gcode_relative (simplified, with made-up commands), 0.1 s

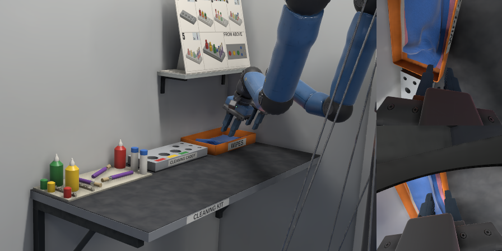R 549 -331 87, 38 2 -93, -92 -3 -38, 23. L 538 -152 87, 38 2 -93, -92 -3 -38, 25. Base. Camera -567 1476 517, 61 -77 -21, -78 -63 5

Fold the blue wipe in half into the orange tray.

T1 G91 G1 X-1.0 Y3.5 Z0.7 A-0.7 B-0.1 C1.5 S23.1
T2 G91 G1 X-0.7 Y8.5 Z1.7 A-0.4 B0.3 C0.5 S24.7
